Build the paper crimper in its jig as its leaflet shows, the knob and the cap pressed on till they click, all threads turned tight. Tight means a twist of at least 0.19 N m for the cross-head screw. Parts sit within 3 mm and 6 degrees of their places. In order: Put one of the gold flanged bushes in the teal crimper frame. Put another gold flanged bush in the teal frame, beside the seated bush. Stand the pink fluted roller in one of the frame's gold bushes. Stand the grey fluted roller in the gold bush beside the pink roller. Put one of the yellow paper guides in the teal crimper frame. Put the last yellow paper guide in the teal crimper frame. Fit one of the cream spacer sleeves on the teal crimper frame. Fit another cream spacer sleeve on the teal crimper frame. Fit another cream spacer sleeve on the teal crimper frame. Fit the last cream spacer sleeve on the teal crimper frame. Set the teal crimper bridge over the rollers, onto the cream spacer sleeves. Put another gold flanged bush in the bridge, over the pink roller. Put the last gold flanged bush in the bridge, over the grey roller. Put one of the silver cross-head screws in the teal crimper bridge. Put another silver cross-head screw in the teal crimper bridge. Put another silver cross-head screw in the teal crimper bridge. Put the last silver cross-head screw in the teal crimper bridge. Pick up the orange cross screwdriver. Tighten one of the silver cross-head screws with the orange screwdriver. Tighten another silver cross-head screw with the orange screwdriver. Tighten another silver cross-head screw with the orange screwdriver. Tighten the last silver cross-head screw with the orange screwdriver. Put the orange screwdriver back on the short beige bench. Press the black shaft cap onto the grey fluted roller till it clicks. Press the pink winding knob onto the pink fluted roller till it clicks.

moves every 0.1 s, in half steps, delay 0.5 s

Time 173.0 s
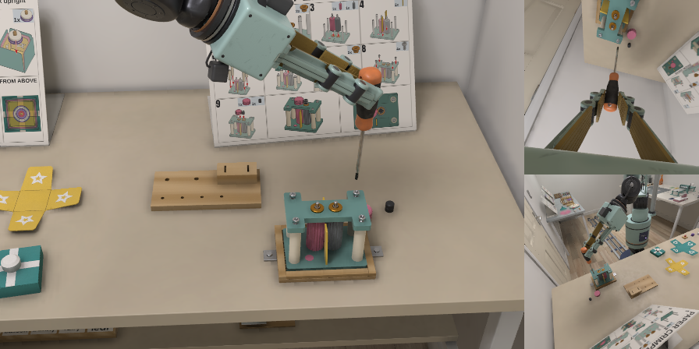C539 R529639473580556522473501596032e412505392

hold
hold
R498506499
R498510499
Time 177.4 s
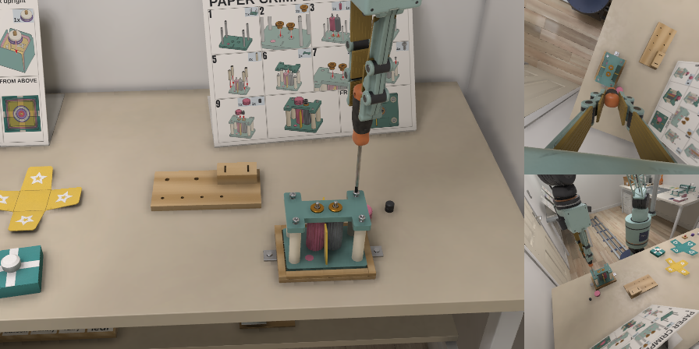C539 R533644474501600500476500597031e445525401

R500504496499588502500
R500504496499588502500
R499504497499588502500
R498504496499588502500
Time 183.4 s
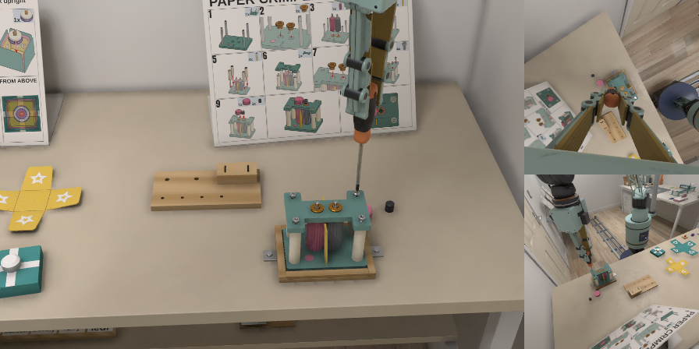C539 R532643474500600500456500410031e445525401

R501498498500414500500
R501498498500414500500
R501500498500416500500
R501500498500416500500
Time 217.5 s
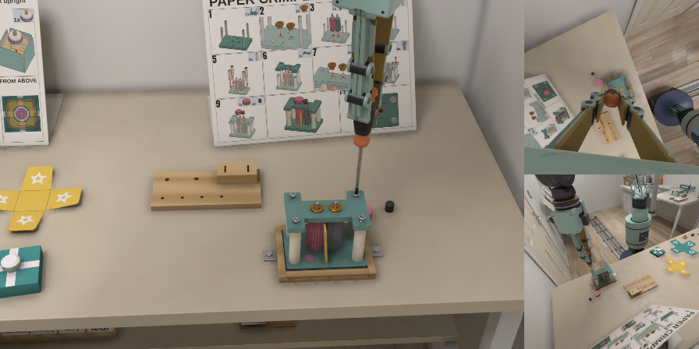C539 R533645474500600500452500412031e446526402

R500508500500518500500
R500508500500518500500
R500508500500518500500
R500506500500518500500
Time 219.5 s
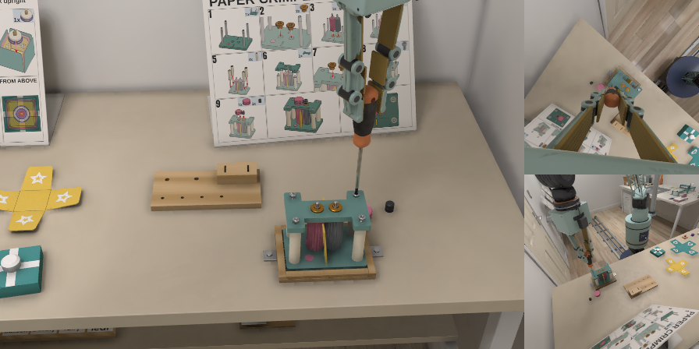C539 R533645474500600499418500443031e446526402

R500508500500524500500
R500508500500524500500
R500508500500524500500
R500508500500524500500
R500508500500524500500
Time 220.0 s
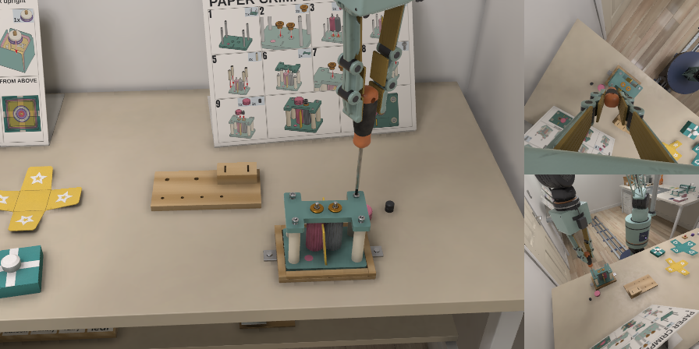C539 R533645474500600500414500449032e446526402

R500508500500524500500
R500508500500524500500
R501506498500524500500
R503506499502524501500
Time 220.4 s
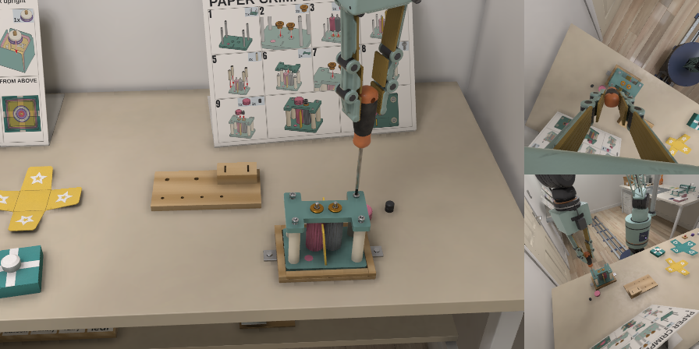C539 R533645474500600499409500459033e446526402

R502506501502524501500
R500506500500524500500
R500506500500522500500
R500506500500516500500
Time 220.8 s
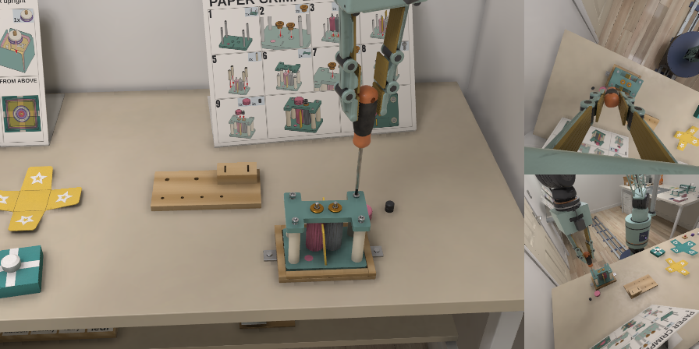C539 R533645474500600499404500470033e446526402

hold
hold
R500506500500512500500
R499508502500518500500
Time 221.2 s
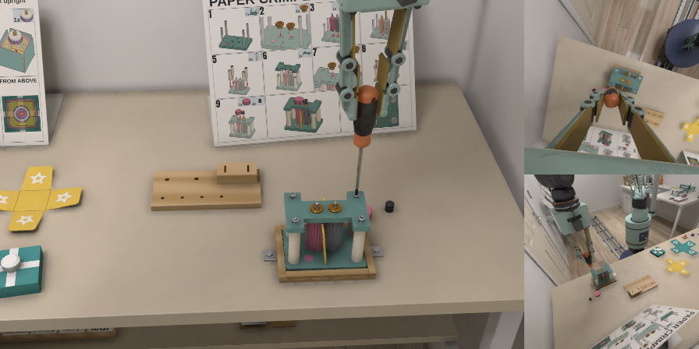C539 R533645474500600500402500483033e446526402

R501508503500522500500
R502508501500522500500
R501508498500522500500
R501508498500520500500
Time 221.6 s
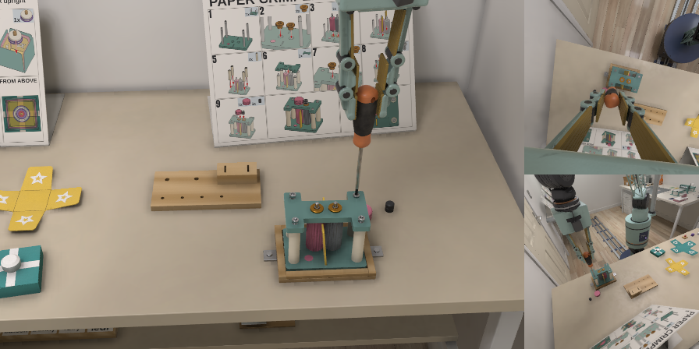C539 R533645474500600500401500486033e446526402

R500508500500520500500
R500508500500522500500
R500508500500522500500
R500508500500524500500
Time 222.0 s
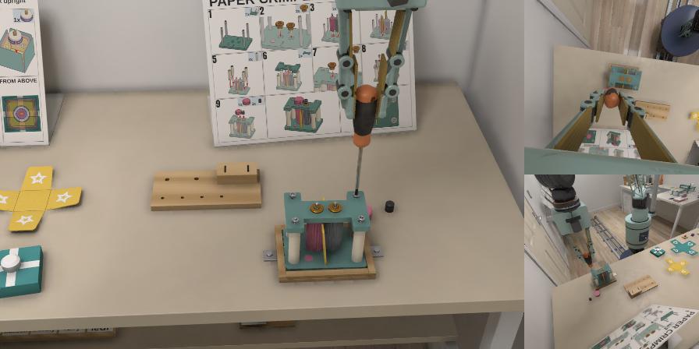C539 R533645474500600500400500498033e446526402

R501508498499524502500
R501508498499524502500
R501506498500524500500
R500506500500524500500
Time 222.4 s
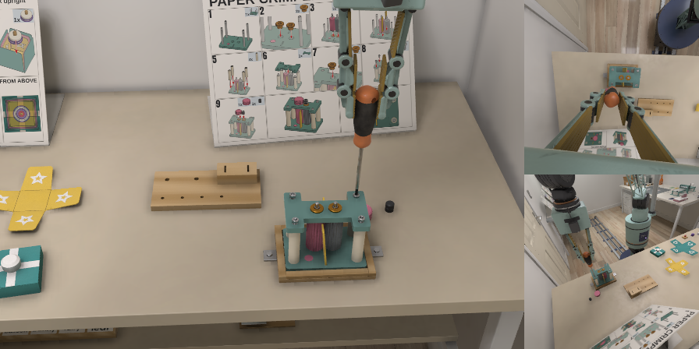C539 R533645474501600500400501509033e446526402

R500506500500522500500
R500506500500522500500
hold
hold
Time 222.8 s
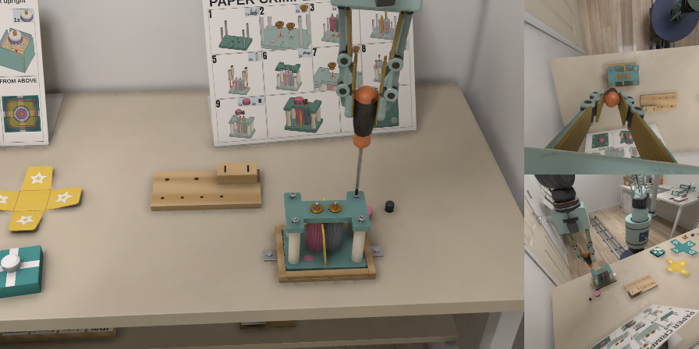C539 R533646474500600500402500520033e446526402

hold
R503506499500512500500
R503508499500518500500
R503508499500520500500
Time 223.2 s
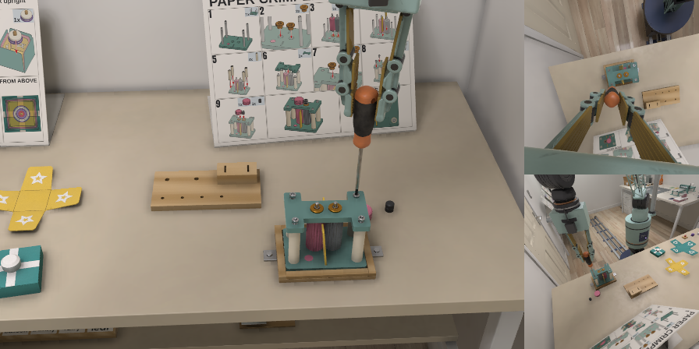C539 R533646474500600500405500532033e446526402

R500508500500520500500
R500508500500520500500
R500508500500520500500
R501508498500520500500
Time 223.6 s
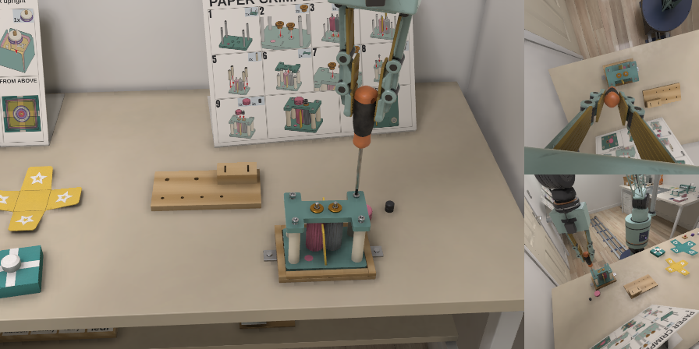C539 R533646474500600500406500535033e447526402

R501506498500518500500
R501506498500518500500
R500506500500520500500
R500506500500520500500
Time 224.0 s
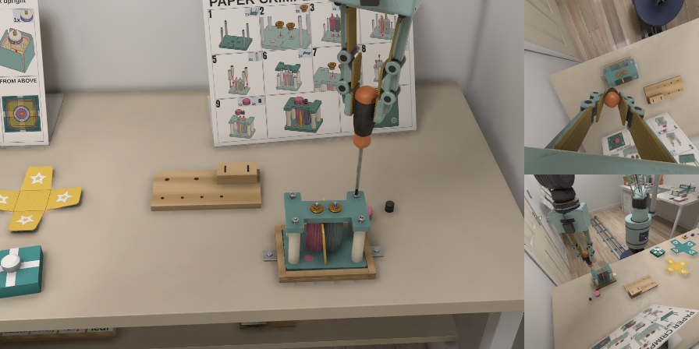C539 R533646474500600500411500545032e447526402

R500506500500518500500
hold
hold
hold
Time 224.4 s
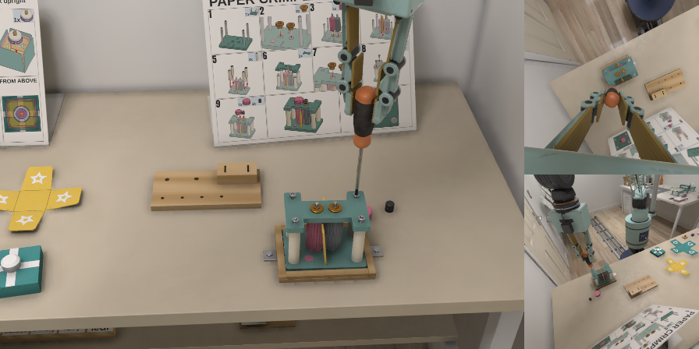C539 R534646474500600500416500554032e447526402

R502500501
R502496501500496500500
R502494501500468500500
R499494502500436500500
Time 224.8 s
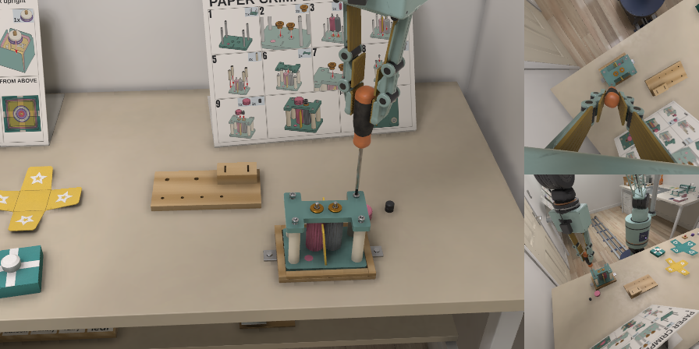C539 R534646474500600500420501561030e447526402

R497496501500416500500
R496500502500414500500
R497500501500414500500
R497500501500416500500
R497500501500414500500
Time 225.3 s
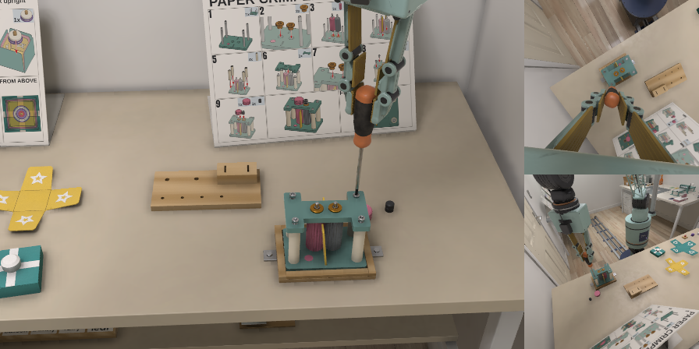C539 R534645474500600500412500548030e447527402

R497500501500414500500
R498500499500416500500
R497506498500430500500
R498512499500448500500
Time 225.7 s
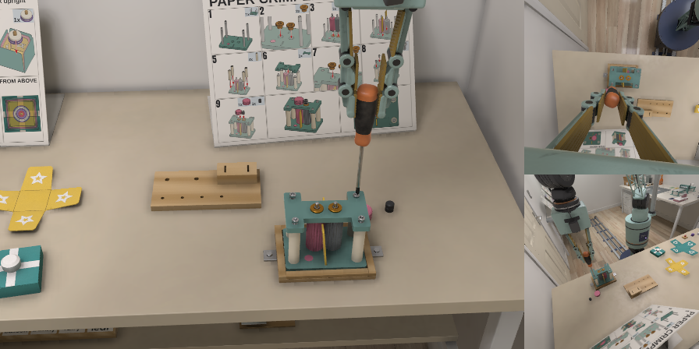C539 R533645474500600500401500488030e446526402

R498512499499476502500
R502514501499500502500
R500512500499516502500
R500512500500518500500
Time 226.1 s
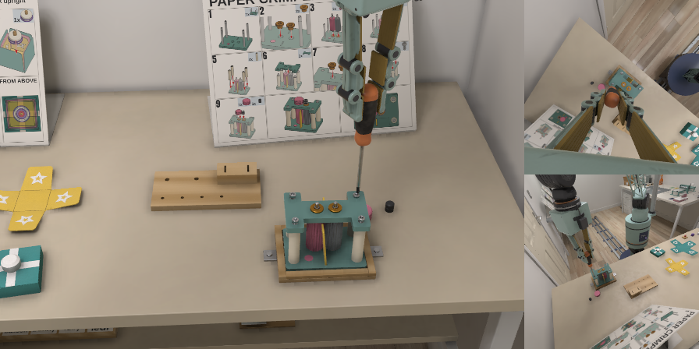C539 R533645474500600500425500434030e446526402

R500512500500518500500
R500512500500518500490
R500512500499518502500
R500512500499518502500
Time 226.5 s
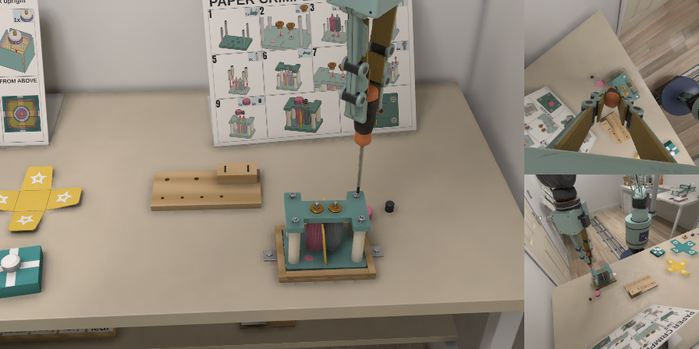C539 R533645474500600500435500424030e446526402

R501512498499518502500
R501512498500518500500
R501512498500518500500
R500512500499518502500
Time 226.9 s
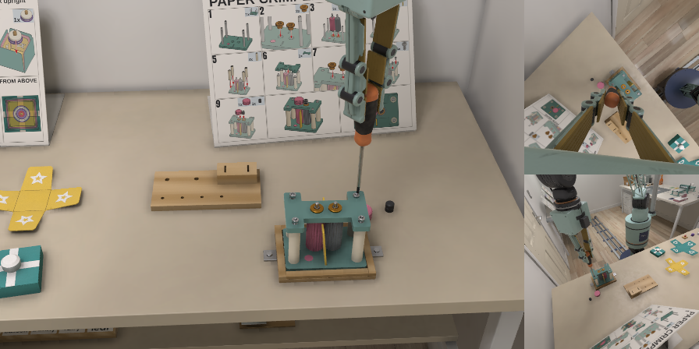C539 R533645474501600500426500433030e446526402

R502512501499518502500
R500512500499518502500
R500512500500518500500
R500512500500518500500
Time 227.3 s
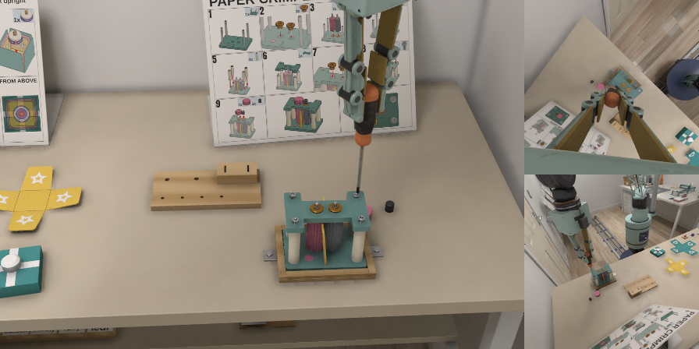C539 R533645474501600500419501442030e446526402

hold
R500512500500506500500
hold
hold
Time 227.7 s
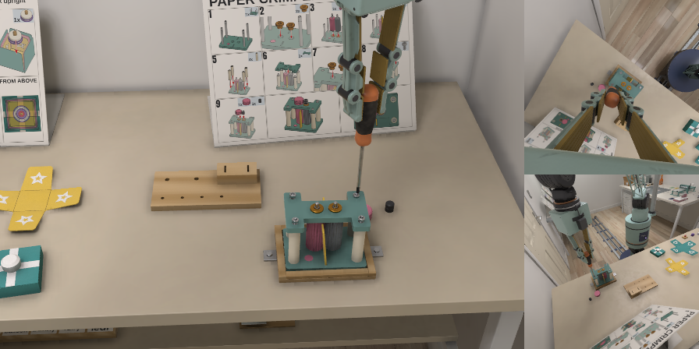C539 R533645474500600500412500452030e446526402

R501502498
R501494498499494502500
R499492497499466502500
R498494499500434500500
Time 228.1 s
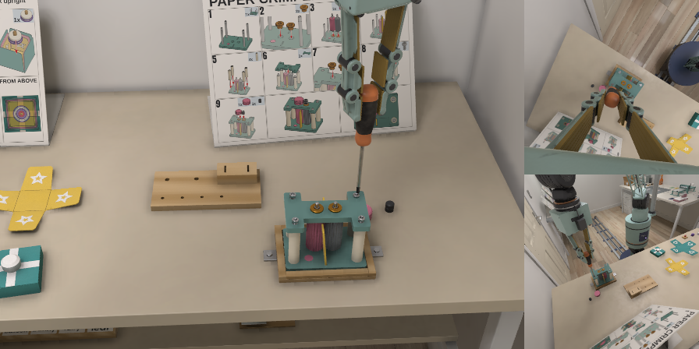C539 R533645474501600500410501457030e446526402

R498500499500418500500
R498500499500414500500
R498500499499414502500
R497498498500414500500
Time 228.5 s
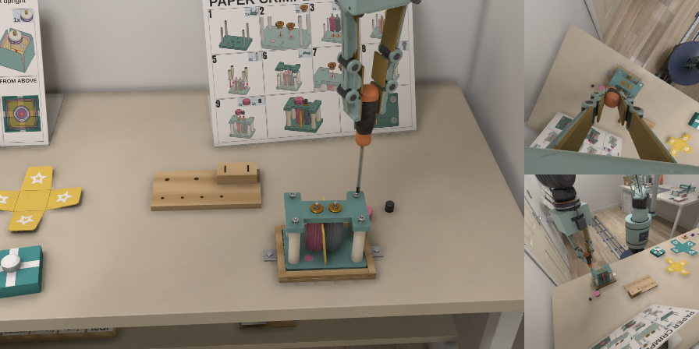C539 R533645474500600500411500454030e446526402

R498500499500414500500
R498500496500414500500
R499500497500416500500
R499506497499430502500
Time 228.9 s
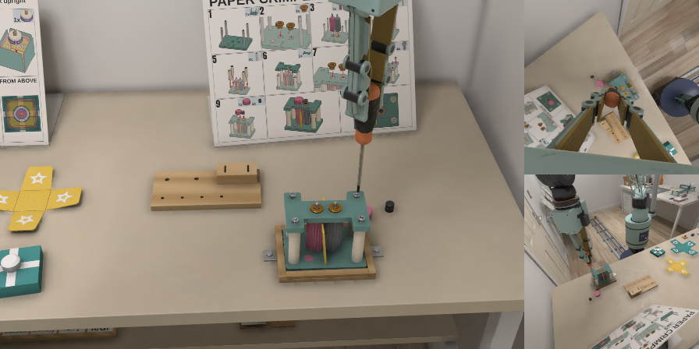C539 R533645474500600500451500413030e446526402

R501514498500450500500
R502518501
R500512500500500500500
R502512501499514502500
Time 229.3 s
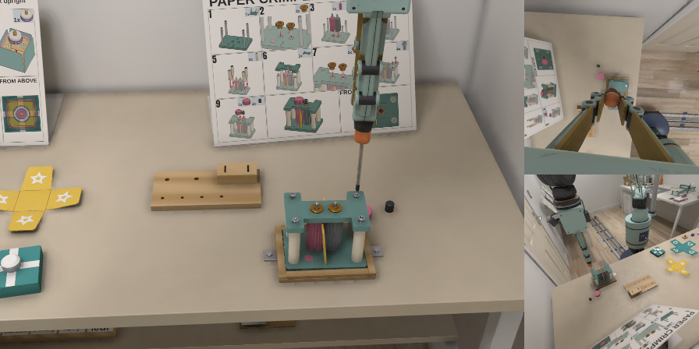C539 R532645473500600500511500401030e445525401

R500512500499518502500
R500512500500518500500
R500512500500518500500
R500512500499518502500
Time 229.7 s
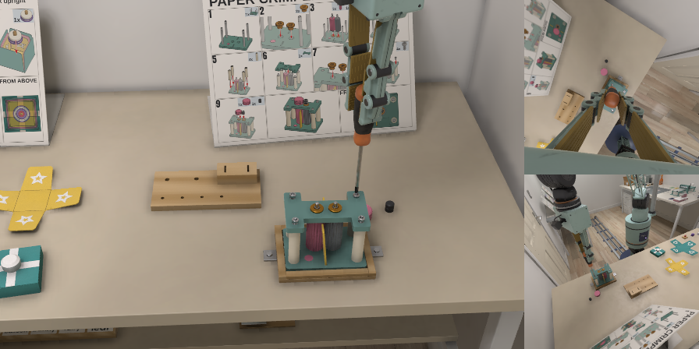C539 R532645473501600500540500408030e445525401

R500512500499518502500
R500512500499518502500
R500512500500518500500
R500512500500518500500
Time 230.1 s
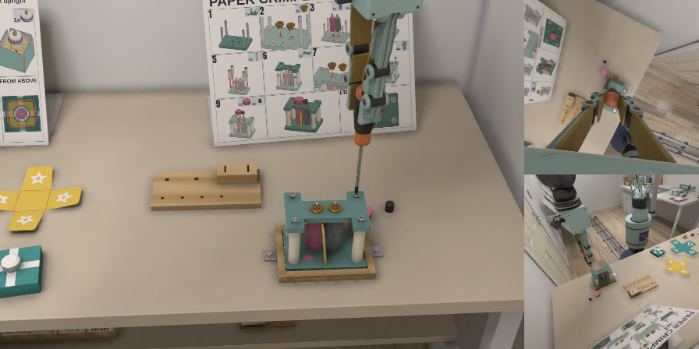C539 R532645473501600500530500404029e445525401

R500512500500518500500
R500512500499518502500
R500512500499518502500
R500512500499518502500
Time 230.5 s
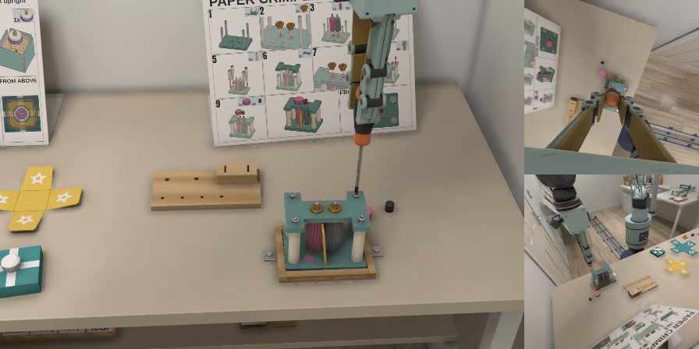C539 R532645473500600500518500402029e446525401

R500512500500518500500
R500512500500514500500
hold
hold
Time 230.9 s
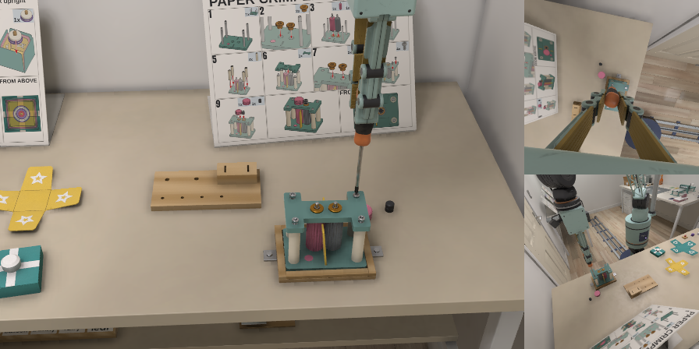C539 R532645473500600500507500400029e446525401

R502502501
R502494501497494501500
R500492500499466502500
R498494499500436500500
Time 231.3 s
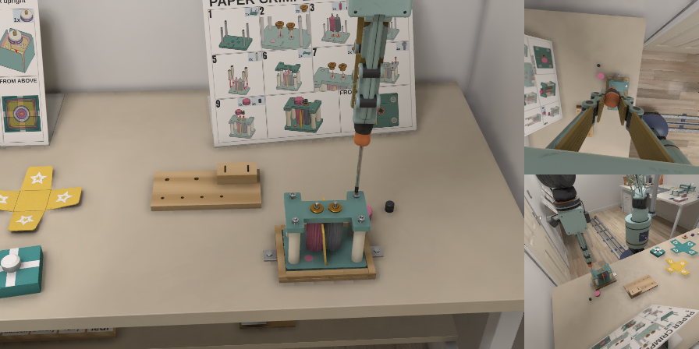C539 R532645473500600500497500400029e446525401

R499498497500418500500
R499500497500414500500
R501500498500414500500
R501500498500414500500
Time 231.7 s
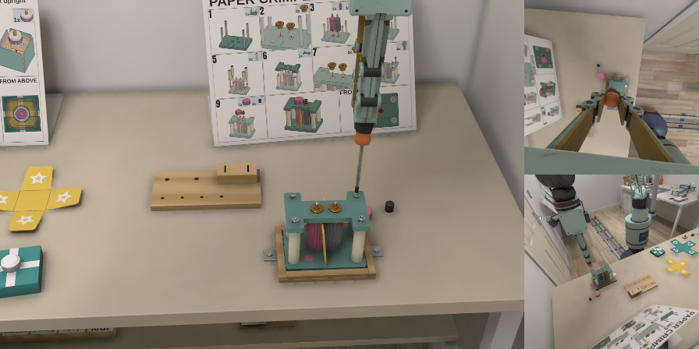C539 R532644474500600499506499400029e446526402

R501500498500414500500
R501500498500414500500
R501500498500416500500
R501506498500430500500
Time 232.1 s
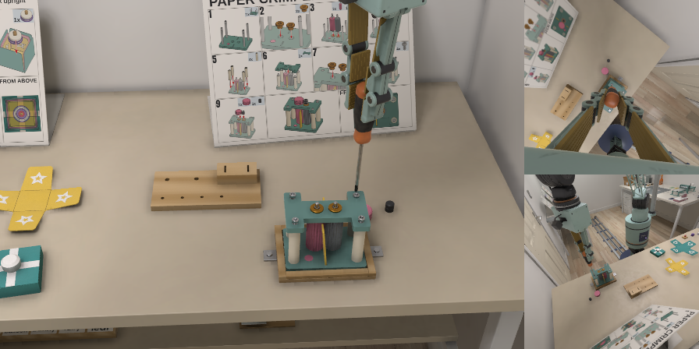C539 R532644473500600500562500421029e446525401

R500516500500450500500
R500516500
R500508500500500500500
R500508500500514500500
